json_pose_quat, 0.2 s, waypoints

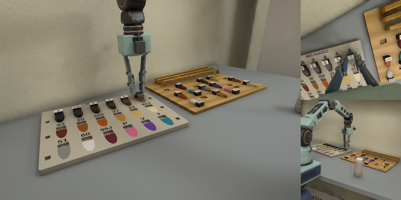R 679 59 52, 0 0 -100, -19 -98 0, 23. Base. Camera 156 405 275, 73 -56 -40, -62 -78 -4
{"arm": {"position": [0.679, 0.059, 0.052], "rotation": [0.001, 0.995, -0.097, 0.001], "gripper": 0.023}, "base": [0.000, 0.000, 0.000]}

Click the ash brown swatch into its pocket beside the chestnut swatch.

{"arm": {"position": [0.679, 0.058, 0.050], "gripper": 0.000}}
